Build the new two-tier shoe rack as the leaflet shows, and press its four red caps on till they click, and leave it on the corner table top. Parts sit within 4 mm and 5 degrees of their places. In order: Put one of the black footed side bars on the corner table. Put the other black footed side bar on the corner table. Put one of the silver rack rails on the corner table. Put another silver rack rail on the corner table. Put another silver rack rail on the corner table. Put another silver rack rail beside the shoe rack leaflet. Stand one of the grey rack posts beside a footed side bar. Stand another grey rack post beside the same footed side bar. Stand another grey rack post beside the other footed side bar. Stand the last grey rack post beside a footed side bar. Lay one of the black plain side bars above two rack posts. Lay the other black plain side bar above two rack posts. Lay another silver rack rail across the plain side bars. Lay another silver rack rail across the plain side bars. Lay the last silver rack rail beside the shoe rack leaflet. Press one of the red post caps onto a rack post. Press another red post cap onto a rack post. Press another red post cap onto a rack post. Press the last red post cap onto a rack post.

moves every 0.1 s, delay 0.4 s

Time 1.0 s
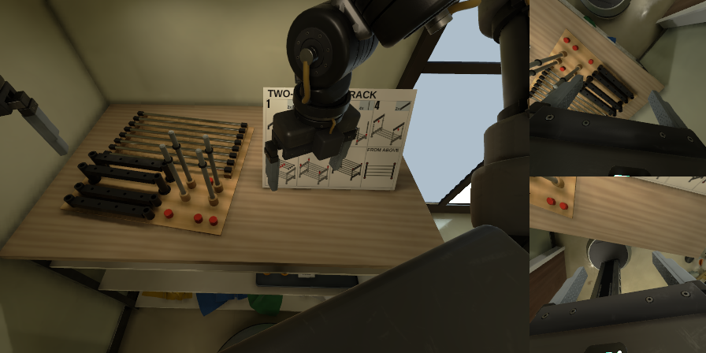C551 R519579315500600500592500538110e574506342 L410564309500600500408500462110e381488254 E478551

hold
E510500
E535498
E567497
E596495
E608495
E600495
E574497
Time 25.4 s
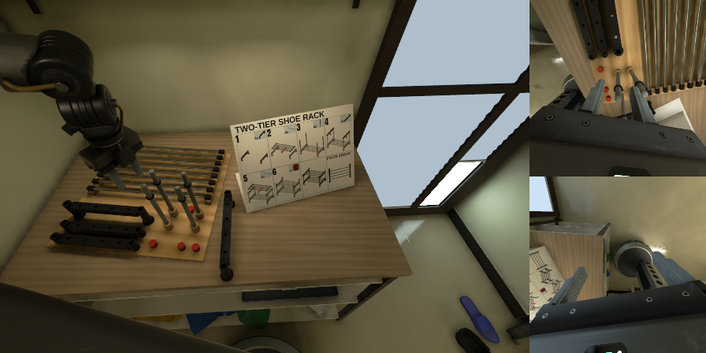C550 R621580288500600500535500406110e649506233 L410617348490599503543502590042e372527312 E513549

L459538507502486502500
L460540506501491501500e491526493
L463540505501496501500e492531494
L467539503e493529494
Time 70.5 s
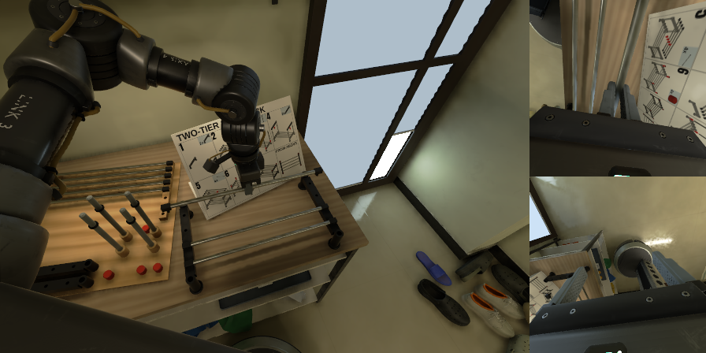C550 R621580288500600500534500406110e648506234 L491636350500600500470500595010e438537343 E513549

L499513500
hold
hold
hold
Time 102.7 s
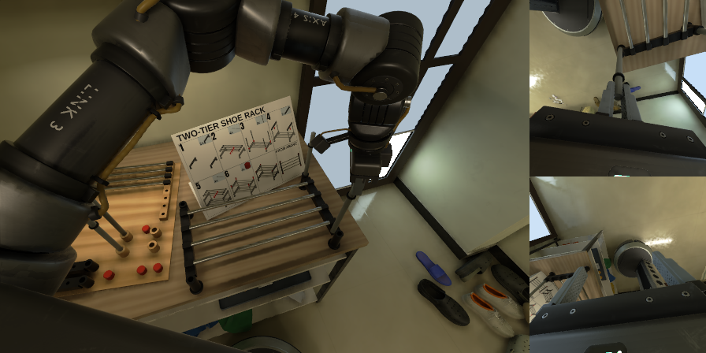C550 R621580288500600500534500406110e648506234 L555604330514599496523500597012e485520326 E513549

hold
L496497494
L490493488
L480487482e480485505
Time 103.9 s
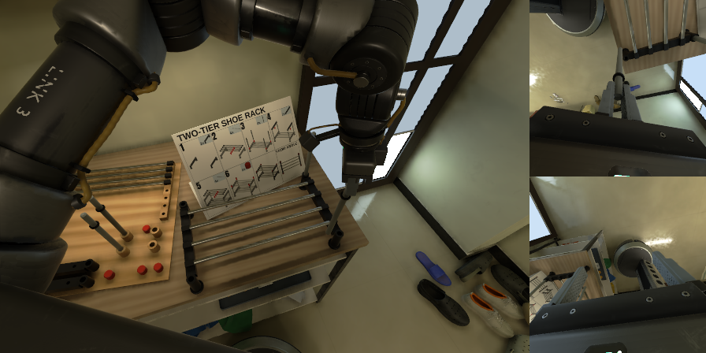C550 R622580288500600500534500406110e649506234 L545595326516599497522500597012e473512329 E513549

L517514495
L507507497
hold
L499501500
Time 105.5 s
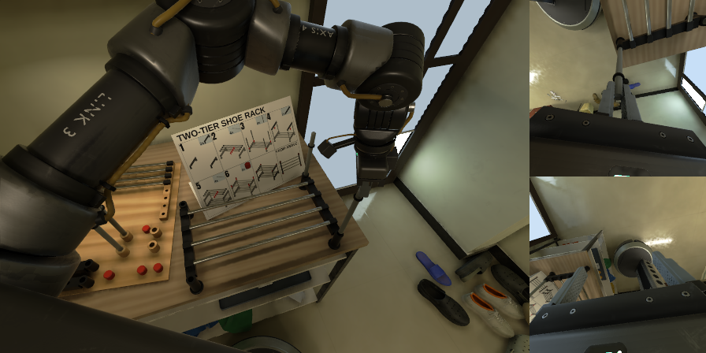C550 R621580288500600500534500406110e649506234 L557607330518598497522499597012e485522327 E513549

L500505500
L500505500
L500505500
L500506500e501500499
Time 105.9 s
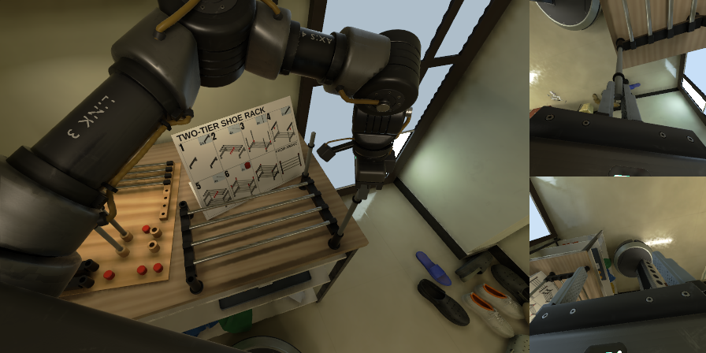C550 R621580288500600500534500406110e649506234 L557608330518598497522499597012e485523328 E513549

L500505500e502500499
L500505500
L500505500
L499505500
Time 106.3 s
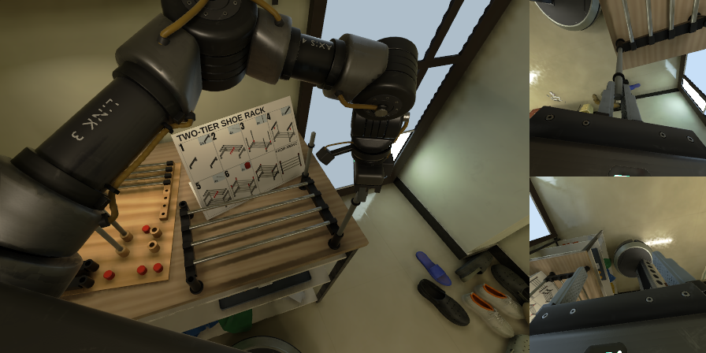C550 R621580288500600500534500406110e649506234 L557611330517598497522500597012e485525328 E513549

L500505500
L500505500
L500505499
L499505499
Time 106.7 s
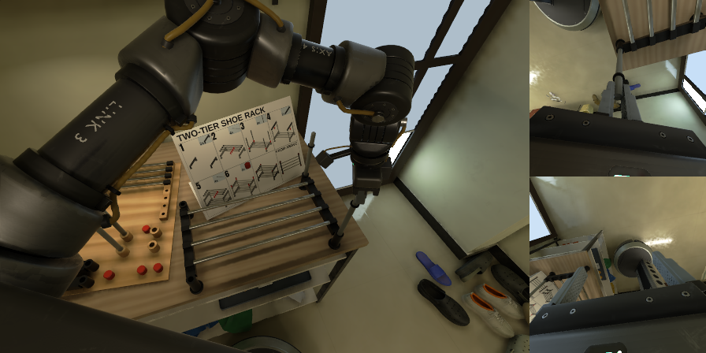C550 R621580288500600500534500406110e649506234 L557613330518598497522499597012e485526328 E513549

L499505500
L500505500
L500504500
hold
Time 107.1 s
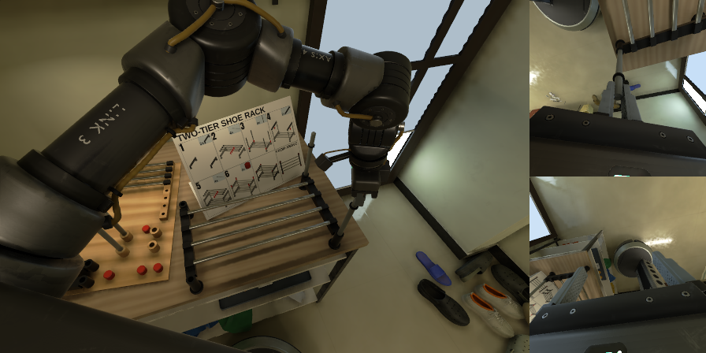C550 R621580288500600500534500406110e649506234 L557616330517598497522499597012e486528328 E513549

hold
L500500500500500500520
hold
hold
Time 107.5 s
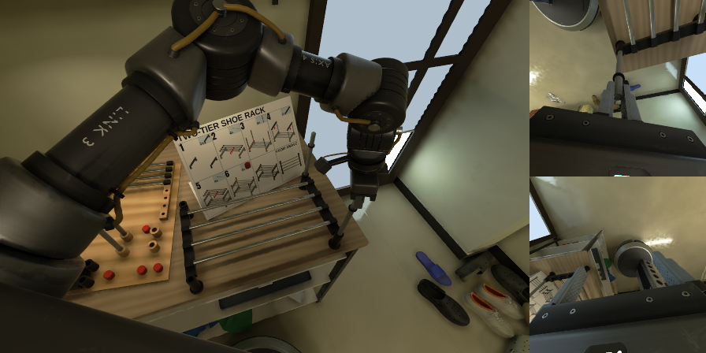C550 R621580288500600500534500406110e649506234 L557617330518598497522499597012e486529329 E513549

hold
L499500500
hold
hold
hold
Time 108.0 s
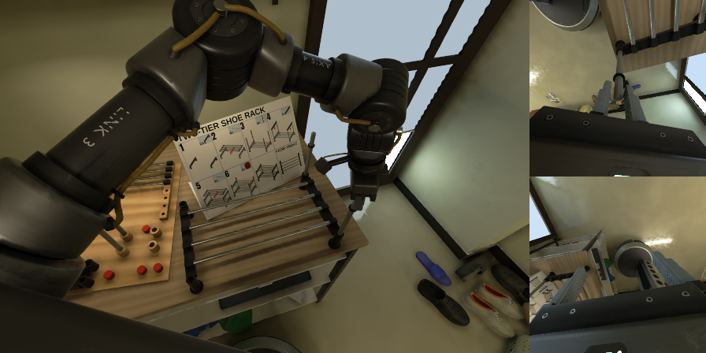C550 R621580288500600500534500406110e649506234 L557618330517598497522499597032e486529329 E513549

L500500500
hold
hold
L500492500
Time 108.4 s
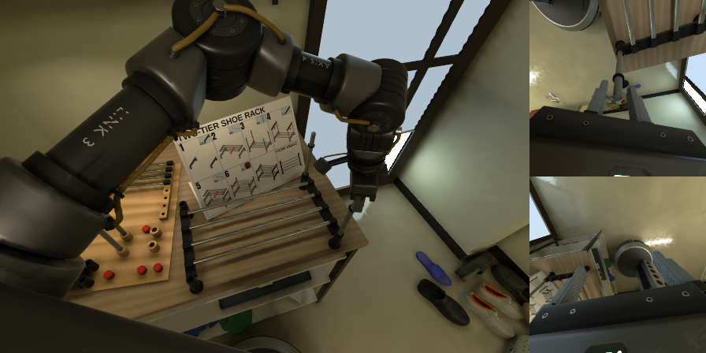C550 R622580288500600500534500406110e649506234 L557618330518598497522499597032e486529329 E513549

L500483500
L499471500
L497467500
L488475503500500501500
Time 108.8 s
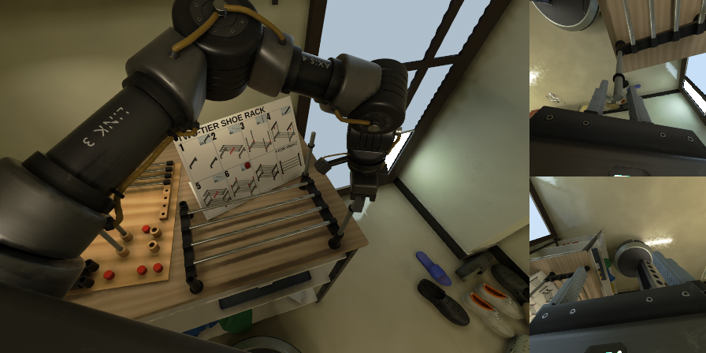C550 R621580288500600500534500406110e649506234 L557617330517598497522499597032e486528329 E513549

L477488506
L464497511500500502500e470491511
L456500514500500502500e464492513
L451500514500500502500e460493513
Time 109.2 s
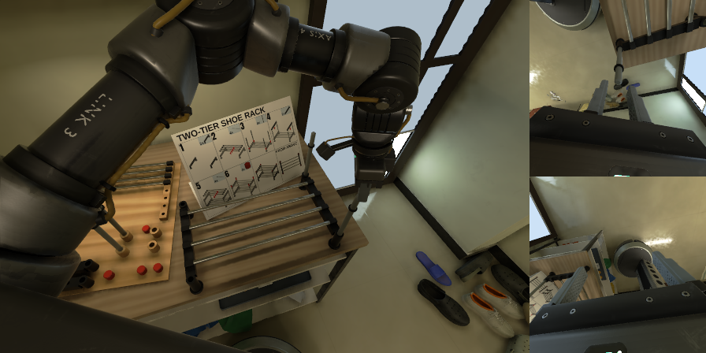C550 R621580288500600500534500406110e649506234 L556606331518598497522499597032e484522328 E513549

L449501514500500502500
L450502513500500503500
L451502514500500503500
L453502514500500502500
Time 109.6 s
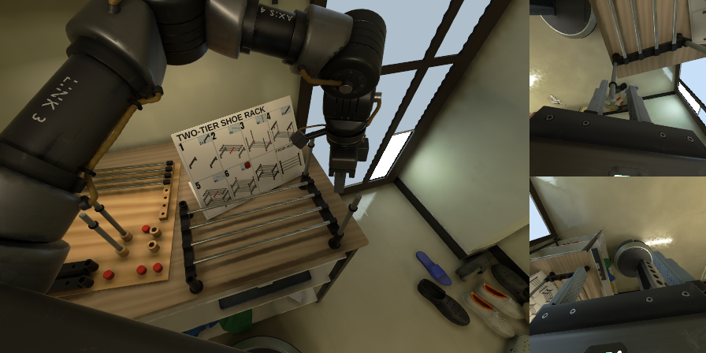C550 R621580288500600500534500406110e648506233 L541604335515599497522499597032e473518331 E513549

L454502513501500502500e462496504
L455501512501500502500e465495501
L458501512500500502500e467496500
L467501509500500502500
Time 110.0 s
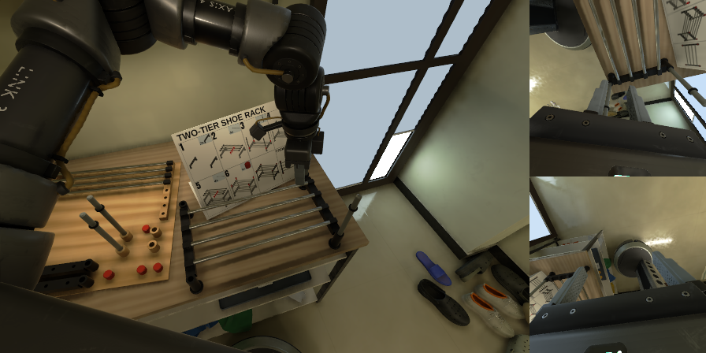C550 R621579288500600500534500406110e648506234 L518605342512599498522500597032e450517337 E513549

L479501506
L490500503
L497500501
hold
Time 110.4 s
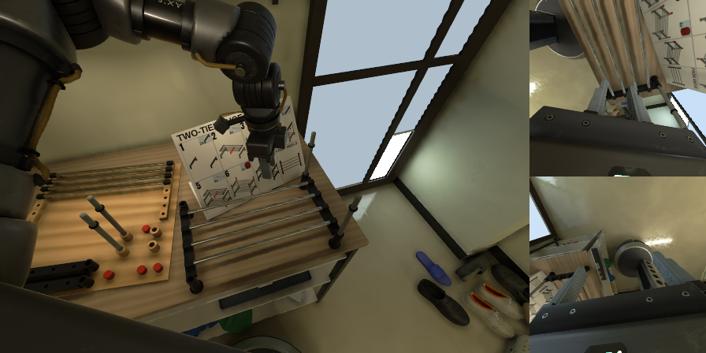C550 R622580288500600500534500406110e649506234 L502606346510599498522500598032e439515338 E513549

hold
hold
B500500504
B500500516
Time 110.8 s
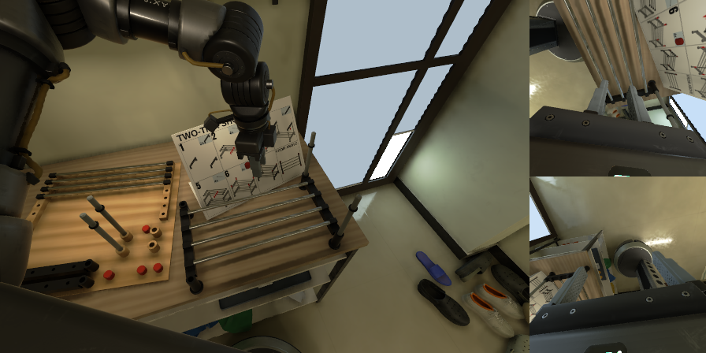C550 R621580288500600500534500406110e648506234 L498606347509600499522499597032e434515337 E513549

B500500533
R498499502 L497500501 B500500549
L496500501 B500500560
B500500566
R498500500 L498500500 B500500567
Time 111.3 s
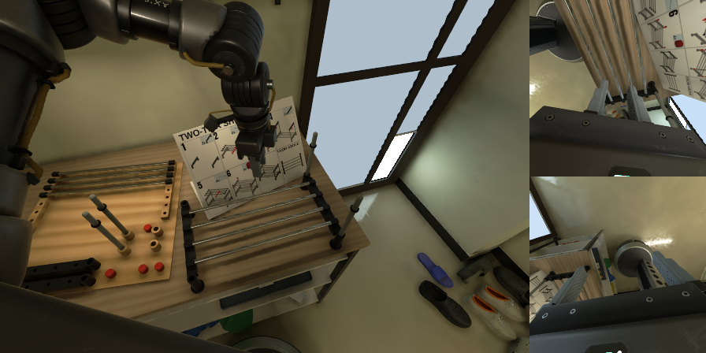C550 R621580288500600500534500406110e648506234 L498606347509600499522499597032e434515338 E513549

B500500562
B500500552
B500500538
L502500499 B500500521
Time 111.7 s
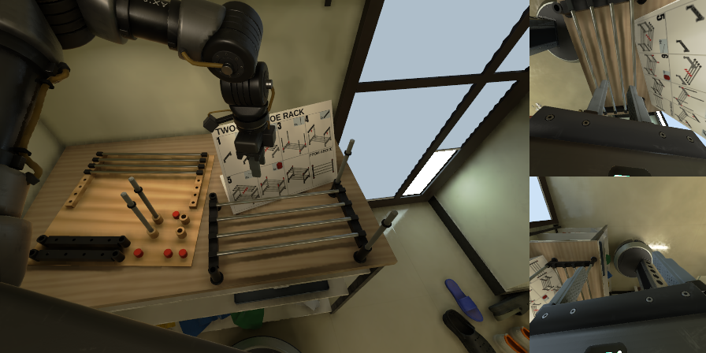C550 R621580289500600500534500406110e648506237 L498606347509600498522500597032e431515335 E513549

R502500499
R503500498 L503499499
R502500498
hold
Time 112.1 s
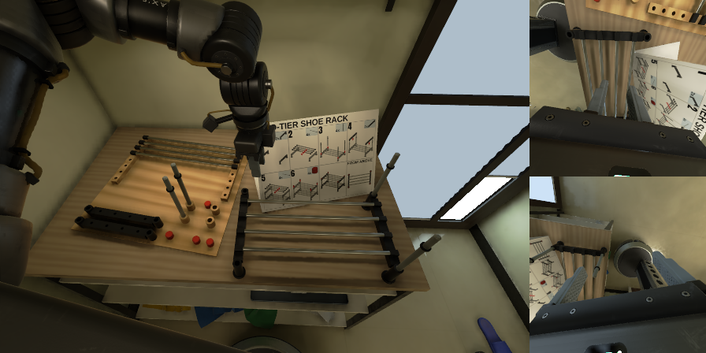C550 R621580289500600500534500406110e649506235 L498606347509600498522499597032e434515337 E513549

hold
hold
L491501503
L482501505500500501500
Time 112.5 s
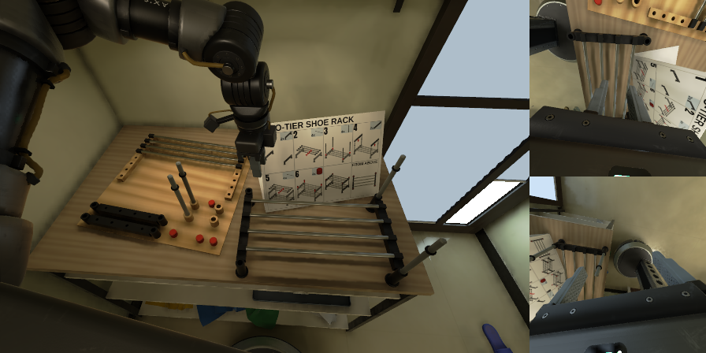C550 R621580288500600500534500406110e648506234 L498606347509600499522499597032e434515338 E513549

L469502508500500502500
L459504511501500502500
L456504513501500502500
L456504513500501502500e471500494
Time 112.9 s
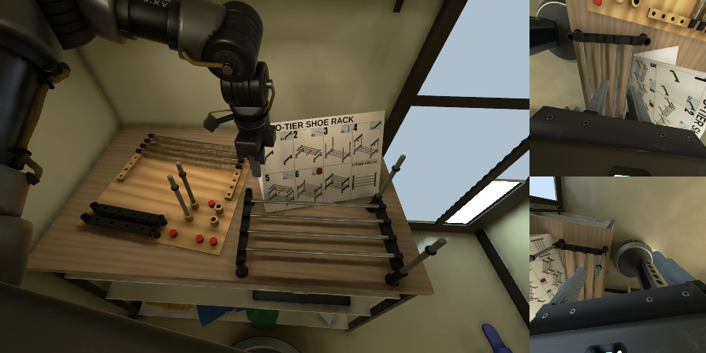C550 R621580288500600500534500406110e648506234 L496606348509600499522500597032e432516337 E513549

L455505514500501503500e471499493
L453505515501500503500e470502492
L449506516501500503500e468504491
L447507516501500503500e468505490
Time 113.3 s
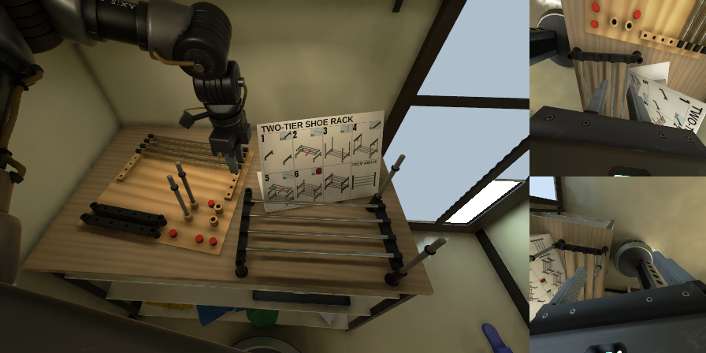C550 R621580288500600500534500406110e649506234 L482607352506600499522499597032e422516336 E513549

L447509516e470506490
L452510514
L464509511500500501500
L478508507
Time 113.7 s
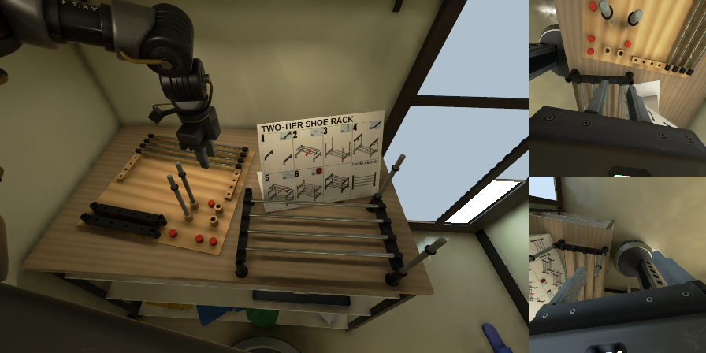C550 R621580288500600500534500406110e648506234 L459610359502600500523500597032e405518332 E513549

L490505503
hold
hold
hold
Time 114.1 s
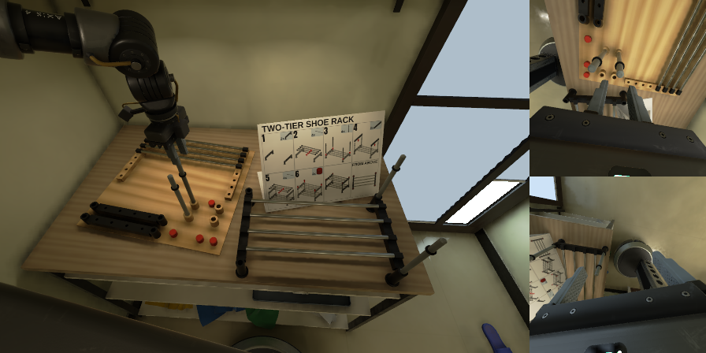C550 R622579288500600500534500406110e649506234 L442613364501600500523500597032e397521329 E513549

hold
L501510500
L501521500e500517506
L501528500e498524507
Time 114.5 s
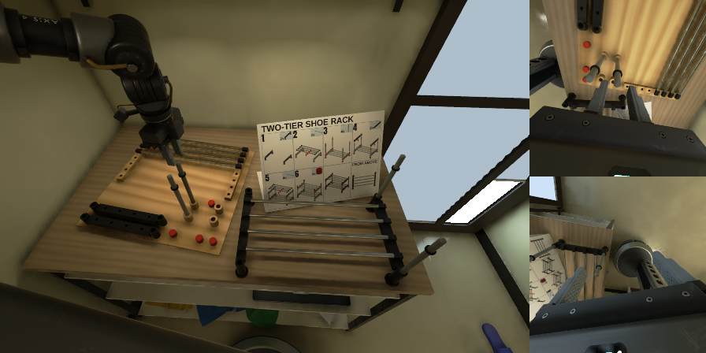C550 R621580288500600500534500406110e648506234 L440614365500600500523500597032e396521329 E513549

L500527500
L499522500
L500515500
hold
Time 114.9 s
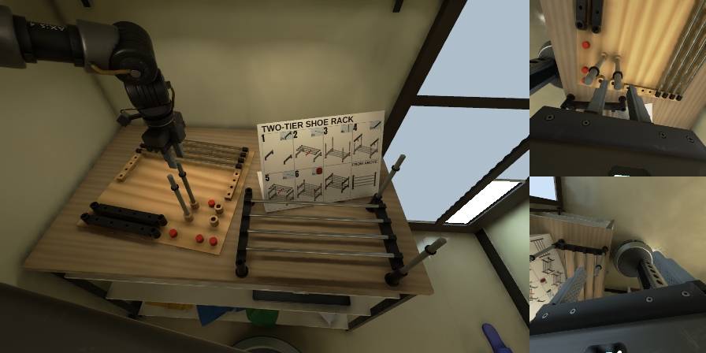C550 R621580288500600500534500406110e648506234 L440620365500600500523500597032e396527331 E513549

L501502499
L500500499
L500500500500500500467
hold
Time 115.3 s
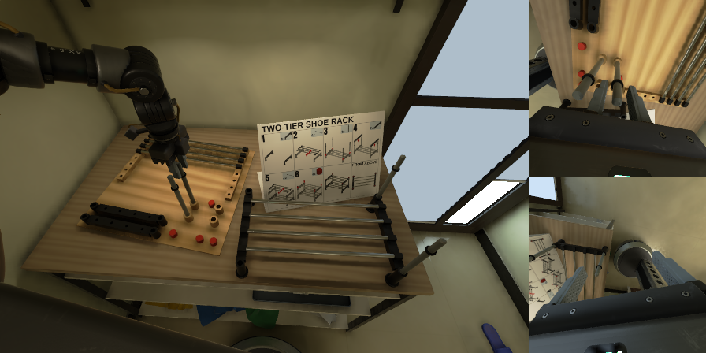C550 R622580288500600500534500406110e649506234 L440629365500600500523500597032e396532332 E513549

hold
hold
hold
hold
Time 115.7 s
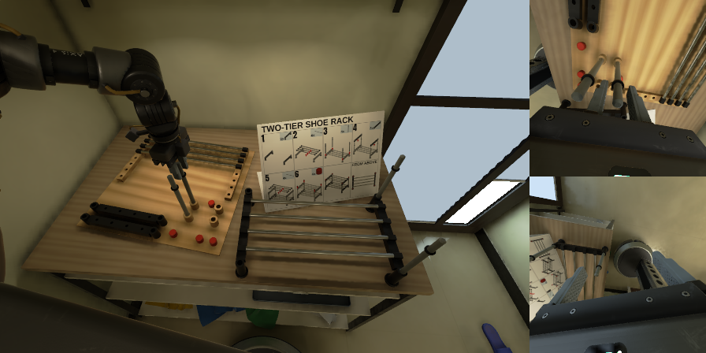C550 R621580288500600500534500406110e649506234 L440629365500600500523500597019e396532332 E513549

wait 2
L499494499
L500487499
L500479500
L502475500
L512476501
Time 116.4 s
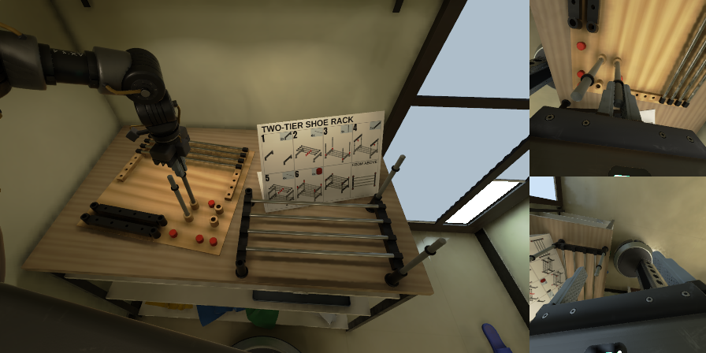C550 R621580288500600500534500406110e649506234 L440629365500600500523500597013e396531332 E513549

L525481503
L535484504
L541484504
L542485504e535487509
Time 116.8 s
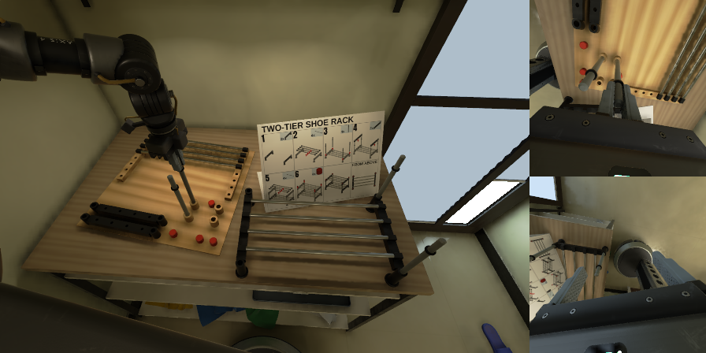C550 R621580288500600500534500406110e649506234 L441620365500600500523500597013e396526331 E513549

L539486504
L541486505
L545485505
L548487505
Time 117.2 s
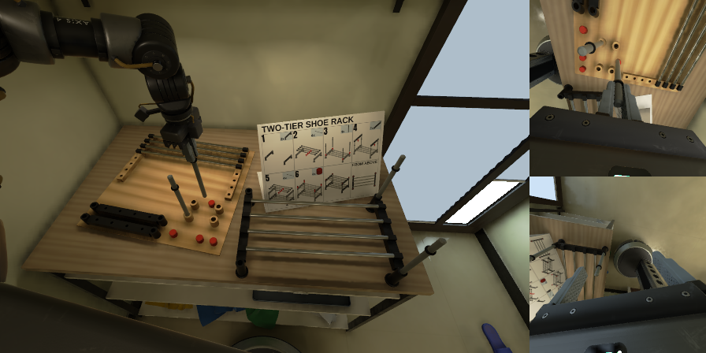C550 R621580288500600500534500406110e649506234 L456613366500600500523500597013e409522335 E513549

L546489505
L537494504
L524498503
L511500501
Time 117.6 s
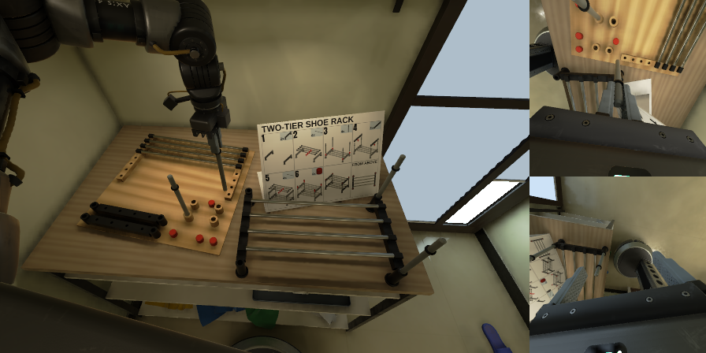C550 R622579288500600500534500406110e649506234 L471607368500600500523500597013e422519337 E513549

hold
hold
hold
hold
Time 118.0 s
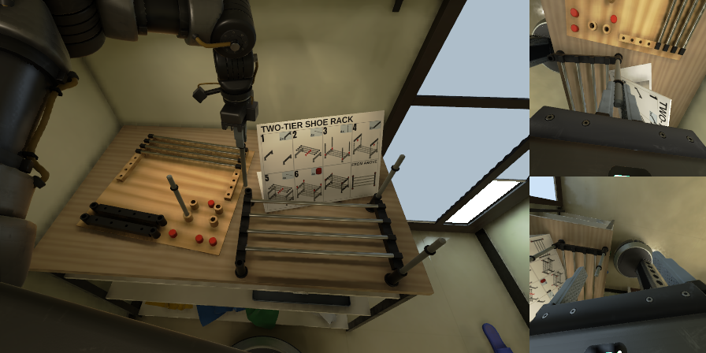C550 R621580288500600500534500406110e648506234 L487605370500600500523500597013e436519339 E513549

L501505501
L500510501
L500514500
L499513500500500499500
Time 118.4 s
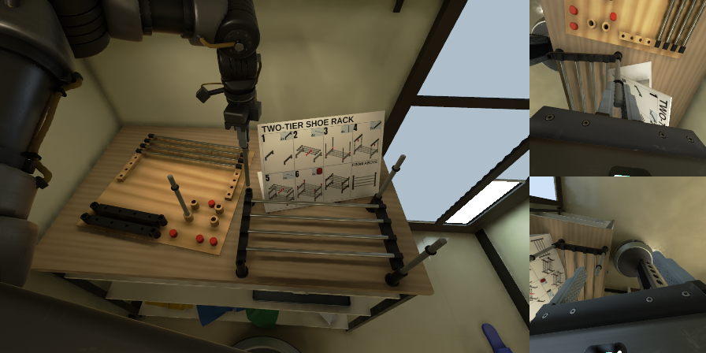C550 R622580288500600500534500406110e649506234 L488605370500600500523500597013e437519339 E513549

L500511500e500503501
L500509500e501502501
L500509500
L500510500
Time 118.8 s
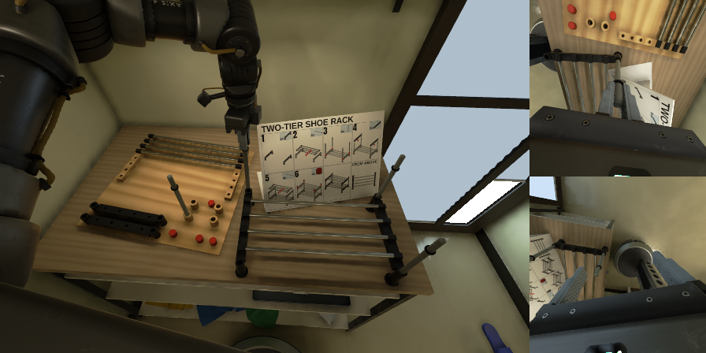C550 R621580288500600500534500406110e649506234 L488609370500600500523500597013e437522340 E513549

L500512500
L500514500
L500514500
L500513500
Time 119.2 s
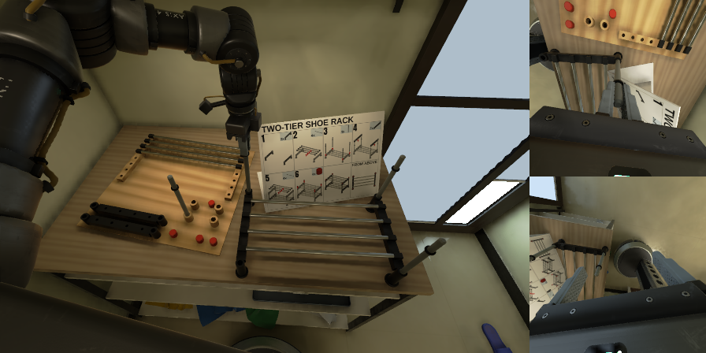C550 R621580288500600500534500406110e649506234 L487614370501600500523500597013e437524341 E513549

L500509499
L500507499
hold
hold
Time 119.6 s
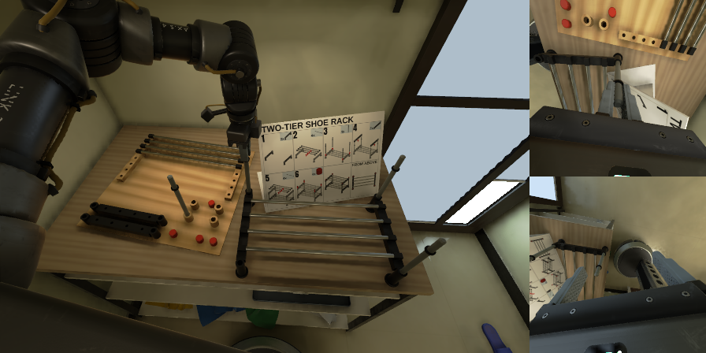C550 R621580288500600500534500406110e649506234 L488619370501600500523500597013e437528341 E513549

hold
L499500500500500500519
hold
hold
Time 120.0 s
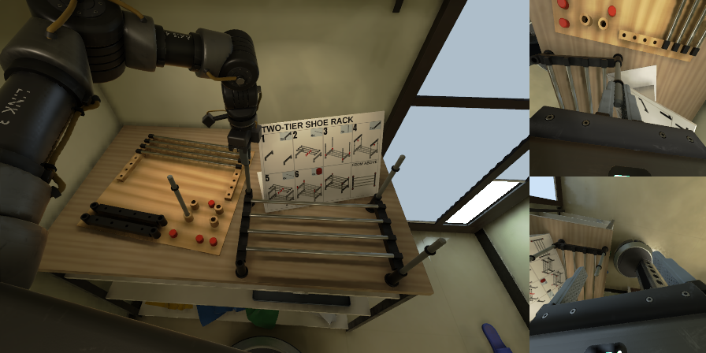C550 R621580288500600500534500406110e649506234 L488622370501600500523500597013e437529342 E513549

L500500500
hold
hold
L500492500
L500482500
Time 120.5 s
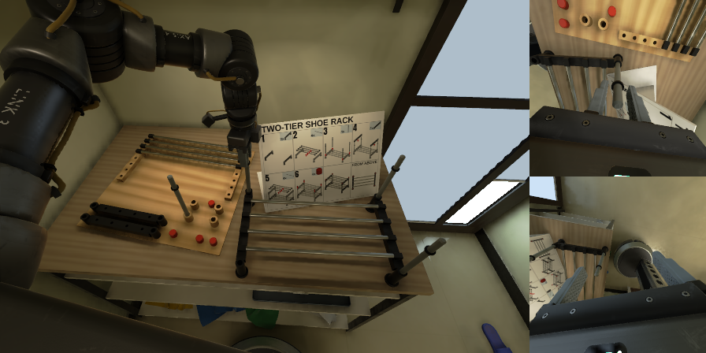C550 R621580288500600500534500406110e649506234 L487622370501600500523500597032e437529342 E513549

L500471500
L498467499500501500500
L490474497499506499500
L481485494497512498500
L474494492497516497500
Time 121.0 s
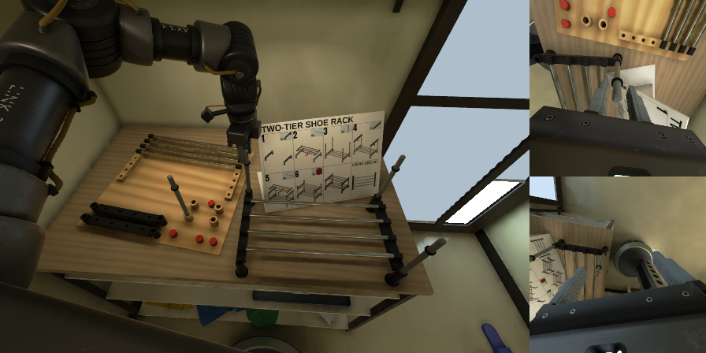C550 R621580288500600500534500406110e649506234 L488615370501600500523500597032e437525341 E513549

L471496492497517496500e469492493
L470498491496517496500
L471497490496517497500
L471499489497517497500
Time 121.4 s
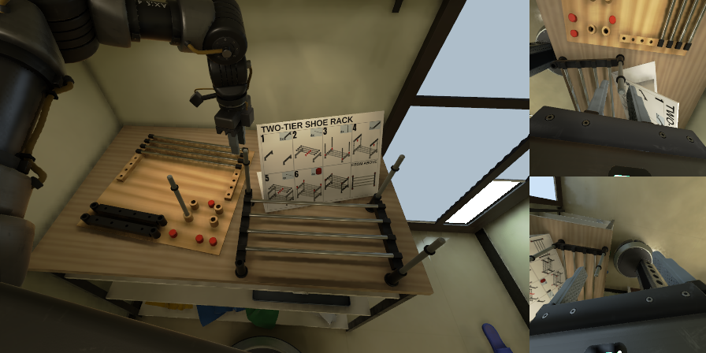C550 R621580288500600500534500406110e648506234 L481607368503600497537501593032e428520339 E513549

L472500489497517497500
L471503489496517497500
L472505488496517497500
L471505487496517497500
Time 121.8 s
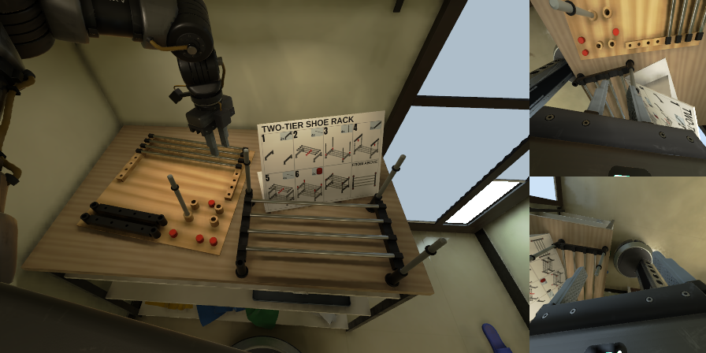C550 R621580288500600500534500406110e649506234 L469606364507599491559503580032e416518335 E513549

L472505488497517497500
L472505488497517496500
L471506487496517496500
L472507488496517497500
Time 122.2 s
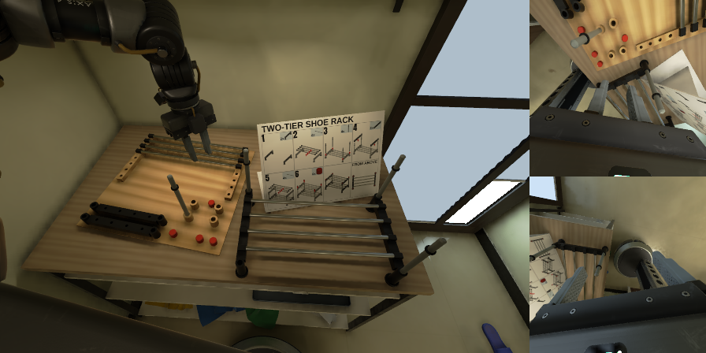C550 R621580288500600500534500406110e649506234 L458608360508599485576503565032e408518333 E513549

L473508489497516497500e488501494
L478509491498513498500
L485508494498509499500
L492506497
